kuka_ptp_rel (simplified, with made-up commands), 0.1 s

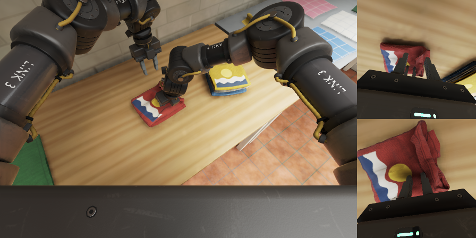R joints 88 -4 -121 82 -46 -15 -39, 557 52 32, 31 21 -93, 56 -83 0, 23. L joints 94 -5 -134 37 -64 43 -7, 661 120 121, -9 -6 -99, 56 -83 0, 43. Torso joints 766. Base. Head 0 60. Camera 117 0 645, 50 0 -87, 0 -100 0

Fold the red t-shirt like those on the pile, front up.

R: PTP_REL {A1 0.08, A2 0.36, A3 -0.09, A4 -0.41, A5 0.03, A6 0.71, A7 -0.60}
R: GRIP(19.6)
